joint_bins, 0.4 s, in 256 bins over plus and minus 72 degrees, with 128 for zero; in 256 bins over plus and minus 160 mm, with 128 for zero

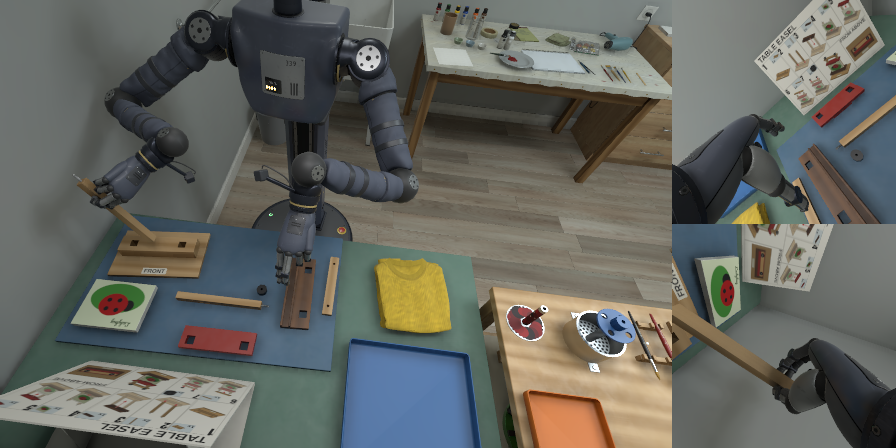R joints 39 50 -55 125 -12 -102 8, 521 -347 268, 21 -89 -41, 97 23 1, 14, tips 16 33 123, 23 62 125, 6 62 124, -10 43 57, -21 38 54. L joints 44 30 -39 112 28 -97 44, 557 153 242, 0 0 -100, -100 0 0, 96, tips 15 12 123, 23 -106 124, 6 -106 125, -10 -40 66, -21 -39 59. Torso joints 722. Base. Camera 942 307 922, -60 -9 -80, -22 97 6

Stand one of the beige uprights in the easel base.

128 127 119 124 115 128 124 0 128 128 128 128 128 128 128 128 128 128 128 128 128 128 128 128 128 128 128 128 128 128 255 128 128 128 128 128 128 128 128 128 128 128 128 128 128 128 128 128 128 128
